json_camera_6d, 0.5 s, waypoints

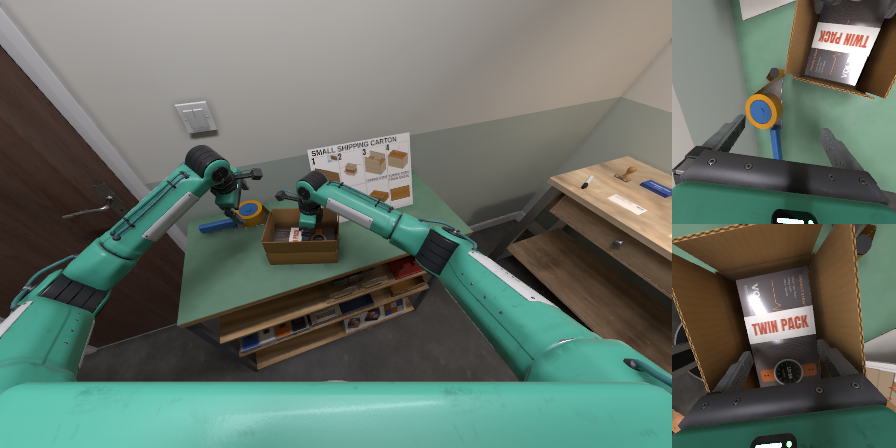R -106 32 777, -19 66 73, -1 -74 67, 95. L -297 -65 716, 0 35 94, 3 94 -35, 110. Base. Head 0 48. Camera 690, 0 -67 -75
{"right": {"position": [-0.106, 0.032, 0.777], "rotation": [-0.981, -0.125, -0.149, -0.007, -0.744, 0.668], "gripper": 0.095}, "left": {"position": [-0.297, -0.065, 0.716], "rotation": [1.000, -0.025, 0.012, 0.028, 0.938, -0.346], "gripper": 0.110}, "base": [0.000, 0.000, 0.000], "head": [0.000, 0.838]}

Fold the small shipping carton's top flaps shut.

{"right": {"position": [-0.070, -0.034, 0.715], "rotation": [-0.998, -0.032, -0.051, -0.005, -0.799, 0.602], "gripper": 0.110}, "left": {"position": [-0.297, -0.064, 0.716], "rotation": [1.000, -0.025, 0.012, 0.028, 0.938, -0.346], "gripper": 0.110}, "base": [0.000, 0.000, 0.000], "head": [0.000, 0.838]}
